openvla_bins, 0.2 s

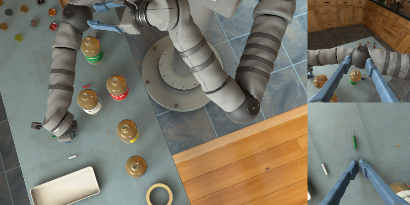R -324 120 1235, -10 26 96, -18 -96 24, 3. L -163 -249 915, -83 -12 55, 28 -93 23, 36. Camera 1238, -1 -24 -97

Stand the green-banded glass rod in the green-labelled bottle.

133 127 115 117 130 122 8 128 128 128 128 128 128 74
